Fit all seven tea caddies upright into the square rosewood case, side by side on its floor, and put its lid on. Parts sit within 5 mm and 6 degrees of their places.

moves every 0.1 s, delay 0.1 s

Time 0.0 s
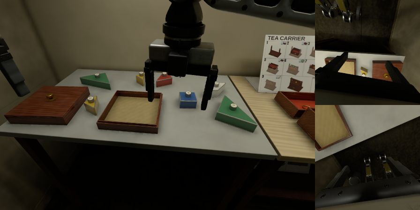C536 R511549318500600500596500473110e572506283 L416540318500600500403500526110e381499256 E515537

hold
B501500503
B503500512
B506500525
L499500500 B510500537
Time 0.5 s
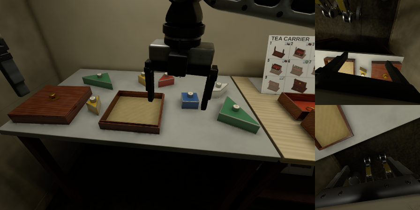C536 R511549318500600500596500473110e573506282 L416540318500600500403500526110e381498257 E515537

R499500500 B513501548
B515501557
L499501500 B517501565
R499500500 B518501570
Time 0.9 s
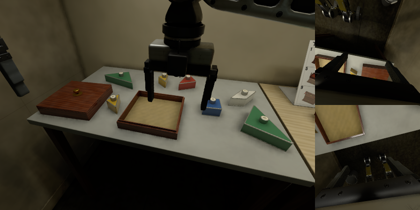C536 R511549318500600500596500473110e574505280 L415540318500600500403500526110e382499258 E515537

B519501574
B520501576
B520502576
B519502574
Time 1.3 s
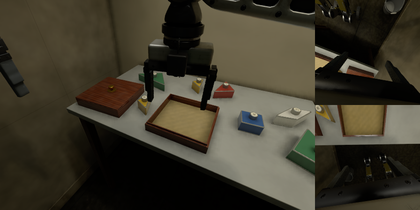C536 R510549318500600500596500473110e572506283 L415540318500600500403500526110e381499256 E515537

L499500499 B518501570
B516501563
L501499500 B514501555
B512500545
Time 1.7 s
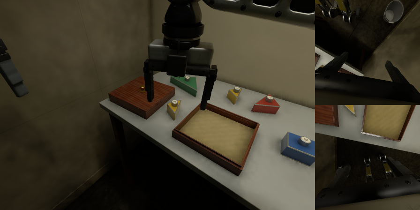C536 R510549318500600500596500473110e572505283 L415540318500600500403500526110e381499256 E515537

B509500534
L501500500 B506500522
B503500510
R501500500 L501500500 B505500497
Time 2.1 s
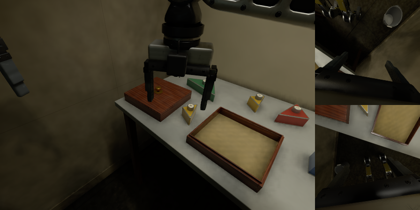C536 R510549318500600500596500473110e572505283 L415540318500600500403500526110e381499256 E515537

B512500482
B524499467
R502501502 L501501503 B534499454
L502501503 B543498443
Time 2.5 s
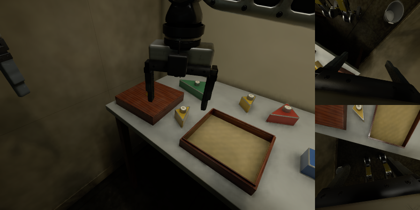C536 R511549318500600501596500473110e571506282 L416540318500600501403500526110e380499252 E515537

B549497435
R501500500 L501500501 B552497430
B553497428
B552496429
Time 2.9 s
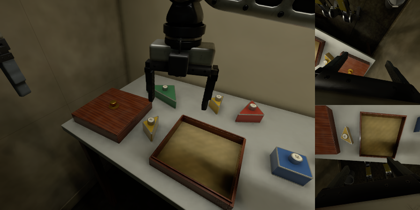C536 R511549318500600500596500473110e570506282 L416540318500600500403500526110e380498250 E515537

B548496434
B542497442
B534499453
B525500466
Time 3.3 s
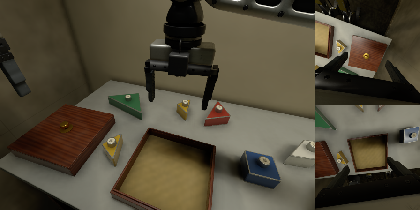C536 R511549318500600500596500473110e571505282 L416540318499600500403500526110e380498252 E515537

B514500481
R499499499 L499499498
R498499498 L498499497
hold
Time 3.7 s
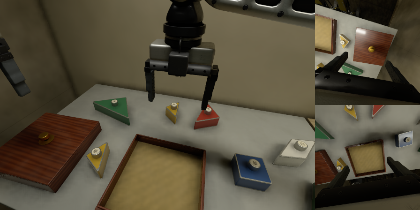C536 R511549318500600500596500473110e572506283 L416540318499600500403499526110e381498256 E515537

hold
hold
hold
R500500500
hold
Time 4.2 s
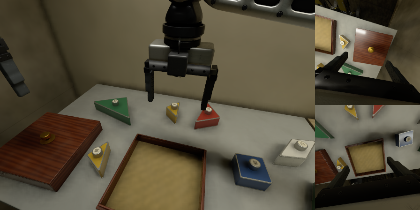C536 R511549318500600500596500473110e572505283 L415540318500600500403500526110e381499256 E515537

hold
hold
E496505
E482526
E462554
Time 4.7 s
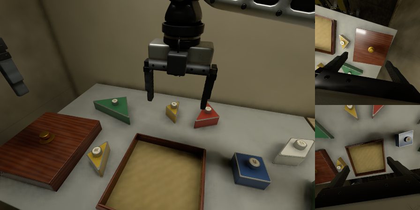C537 R510549318500600500597500474110e572505283 L415540317500600500403500525110e381498255 E515537

E446576
E445577
E460556
hold
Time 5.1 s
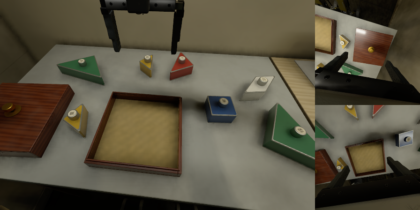C554 R491543322500600500600500495110e559499301 L398534302500600500400500505110e378492234 E503554

hold
hold
hold
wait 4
L498502500500499499500
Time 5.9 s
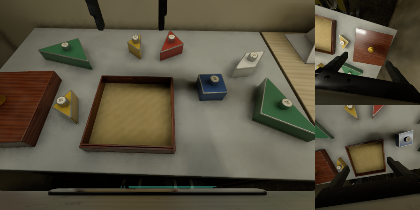C558 R487541323500600500600500500110e555498305 L395532298500600500400500500110e378491229 E500558

L496504500501499498500
L493506501502498496500
L491509502502498495500
L491512503502498494500
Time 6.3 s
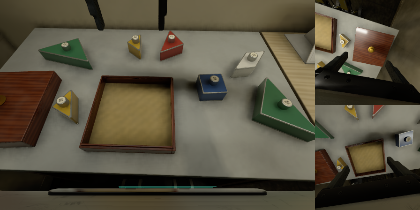C558 R487541323500600500600500500110e555498305 L392534298504600502400504497110e377494228 E500558

L491515503502498493500
L491518505502498492500e491526500
L493521508501499491500e490530504
L495524510501500491500e492528507
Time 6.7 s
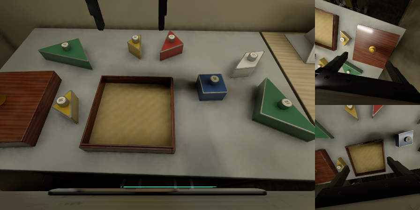C558 R487541323500600500600500500110e555498305 L389541300516599505401516495110e373503227 E500558

L499526513501501491500e493530509
L504528516501502491500e494531514
L508528520501504492500e495529519
L512527523501506494500e497525524
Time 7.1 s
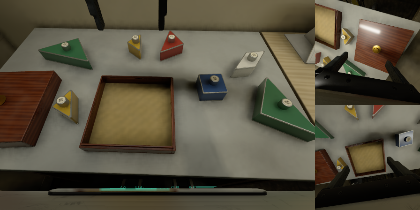C558 R487541323500600500600500500110e555498305 L389553306529595506405530498110e370516232 E500558

L516525525500507495500e500523528
Re499500500 L519523527500508497500e502518531
L522520528500510499500e503513533
L524515530501511501500e506508537
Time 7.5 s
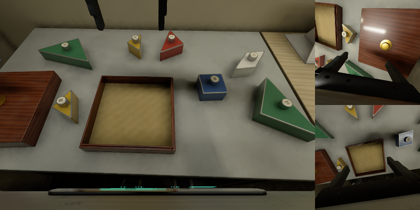C558 R487541323500600500600500500110e555498305 L396563317536593503407536508110e370526243 E500558

L523512529501511503500e508502536
L520508527501511506500e509496534
L518504525501510508500e510492533
Re500501499 L515501524502509509500e511488529
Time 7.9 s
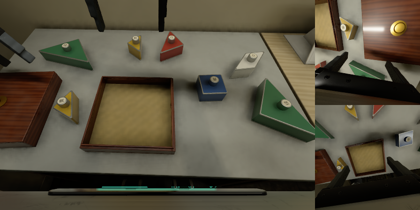C558 R487542323500600500600500500110e556498305 L406569330530595497408530525110e374527259 E500558

L511498522502509509500e512485525
L508495519502508510500e512483522
L505493517502506510500e511484518
L502492516502505510500e511485516
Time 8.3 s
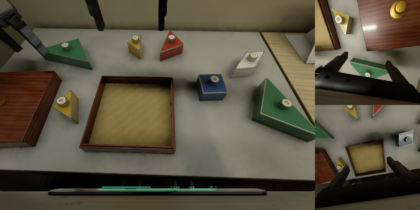C558 R487541323500600500600500500110e555498305 L410567339516599497408516537110e379521271 E500558

L500492513502505509500e510484513
L499492511502504507500e508486509
L499493508502502506500e506488506
L499495505501502505500e504492503
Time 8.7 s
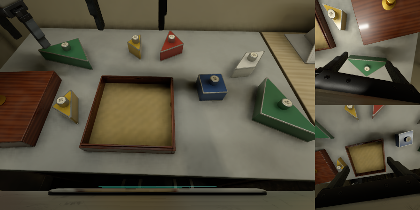C558 R487541323500600500600500500110e555498305 L410564344505600499410505542110e383514277 E500558

L499497503e503496503
hold
hold
hold
R506502499500498500460 L502504505501501500460
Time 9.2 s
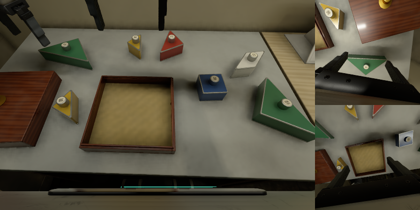C558 R487541323500600500600500500110e555498305 L410562345500600499410500544110e385512278 E500558

R513504497499496500460 L504507512501504500460
R524507496499493500464 L507512522500508500460
R536510494498489500500 L510516531500511500479
R548513491498485500500 L512519535500513501500
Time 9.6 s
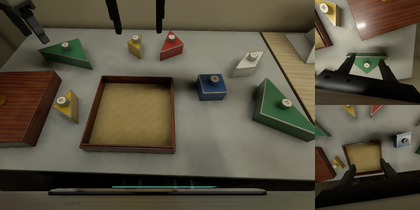C558 R492543322500600500600500506068e561499305 L411565351500600500413500550068e388513283 E500558

R556515489497482499500 L512518534501512501500
R559518489497481499500 L509515525501509500500
R560520489497481499500e553516481 L504510515501506500500
R560520488497481498500 L502505507
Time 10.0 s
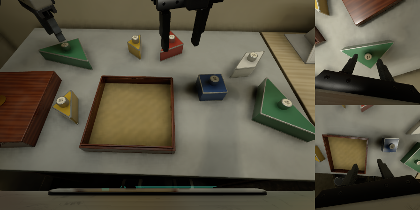C558 R515550317501600496595500531057e583507302 L416573364500600500423500563056e399517294 E500558

R560521488497481498500
R560522489497480498500 L500500501500500500500
R561522489498480498500
R561521488498481498500
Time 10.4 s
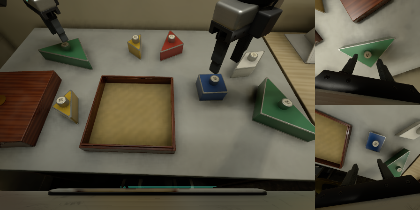C558 R538558313504600494585500553057e605514290 L416574366500600501424499565056e401517295 E500558

R560519488498481497500e536511455
R559518489498481497500
R558517490498482497500
R551515490498484497500
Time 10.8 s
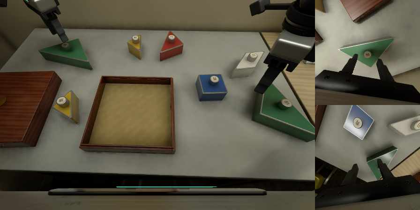C558 R564567308508599493565500576057e621521270 L416574366500600500424500565056e401517295 E500558

R541512492499486498500
R528508495499490498500
R518506497500495499500
R508503499500498499500
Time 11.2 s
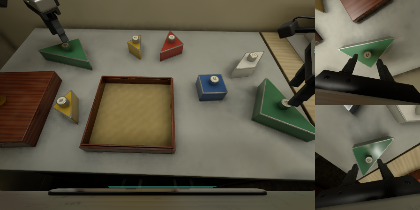C558 R586573304513599493546500589057e627524255 L416574366500600500424500565056e401518295 E500558

hold
hold
R500500500
L500501500
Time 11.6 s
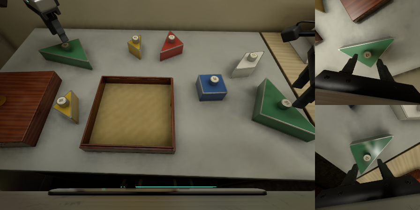C558 R588574303514599493544500590057e628524253 L416574366500600500424500565056e401518295 E500558

L500507499
L500515499
L499520499
L500520500e500506500
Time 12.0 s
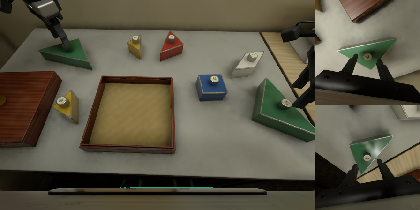C558 R588574303514599493544500590057e628524253 L416578366500600500424500565056e400519295 E500558

L500517500e501504501
L500512500500501500484
L500507500
L500503500500500500460
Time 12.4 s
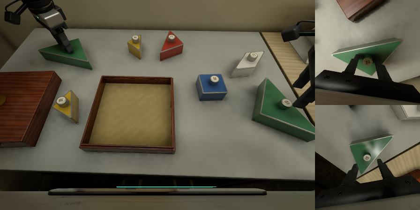C558 R588574303514599493544500590057e628524253 L416585365500600500425500566040e400521296 E500558

L500501500500500500460
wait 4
L500500500
L500494500
L501487499
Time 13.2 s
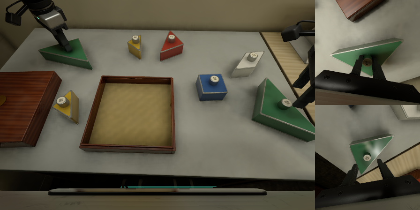C558 R588574303514599493544500590057e628524253 L416585366500600500425500566027e400522296 E500558

L504476496500502500500
L509468490500506500500
L516465480500512500500
L523468471500518500500
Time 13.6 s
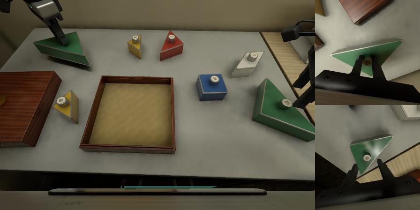C558 R588574303514599493544500590057e628524253 L419575362500600500429500571027e399518294 E500558

L530475461500524500500e483486482
L536483455500528500500e484489482
L538491451499530500500e488493486
L539497451499531499500e491498490
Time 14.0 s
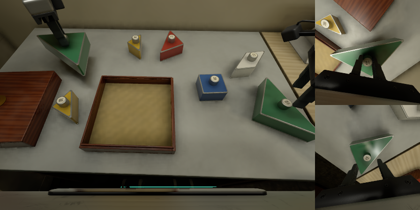C558 R588574303514599493544500590057e628524253 L432566345499600501460499592027e392512287 E500558

L539499451499531499500e494499493
R500500500 L539500451499530500500e499497498
L539502451500530500500e503497502
L538504452500530499500e507497506
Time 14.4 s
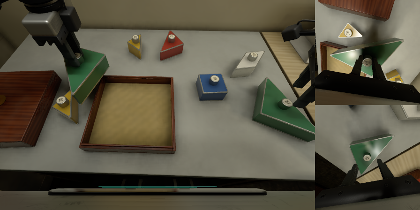C558 R588574303514599493544500590057e628524253 L449565324499600501504499600027e389511284 E500558

L534509458499526499500
L528512466499522500500
L519512476499515500500
L512509485499509499500
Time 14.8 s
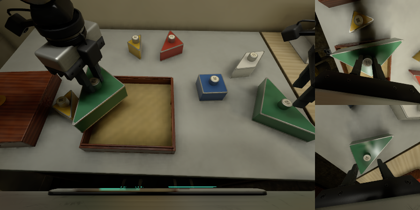C558 R588574303514599493544500590057e628524253 L462570307499600501540500592027e393511287 E500558

L506504493
L502501498500501500500
hold
hold
